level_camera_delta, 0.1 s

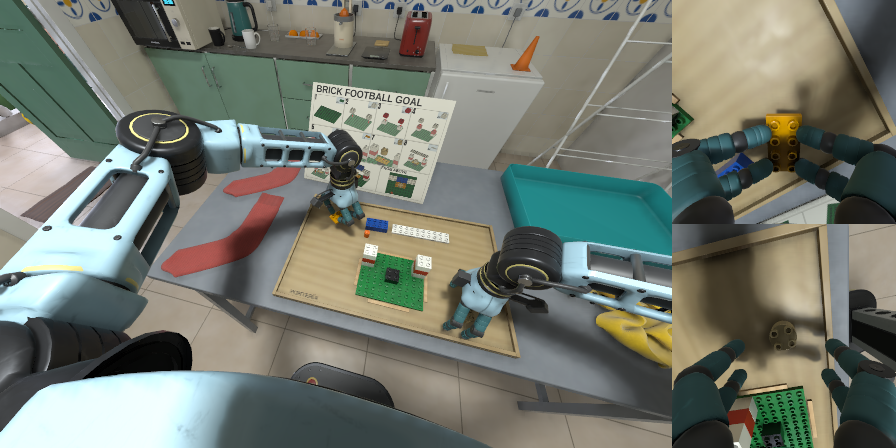R 271 500 154, 0 100 0, -42 0 -91, 83, tips 19 -48 131, 19 51 131, -19 51 131, -19 -51 131. L 15 506 415, 0 100 0, -61 0 79, 20, tips 18 18 108, 19 -18 108, -19 -18 108, -19 18 108. Base. Camera 548, 0 79 61, 100 0 0

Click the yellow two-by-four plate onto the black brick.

R500500499500500500480t500513486i500489492m500488490r500512491 L543466439500535500485t500498499i500504497m500504497r500494497 B500500500
